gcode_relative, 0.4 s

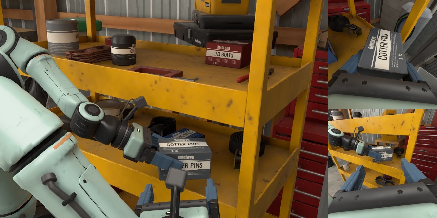R 92 -395 181, 88 48 -8, 48 -86 17, 94. L 292 -255 124, 57 -69 -44, -77 -64 0, 89. Camera -340 -656 504, 78 53 -33, 57 -82 1

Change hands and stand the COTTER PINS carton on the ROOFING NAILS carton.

T1 G91 G1 X27.9 Y31.6 Z-26.1 A0.8 B1.4 C13.8 S94.0
T2 G91 G1 X-24.7 Y18.7 Z0.6 A2.0 B-0.2 C-16.6 S79.2
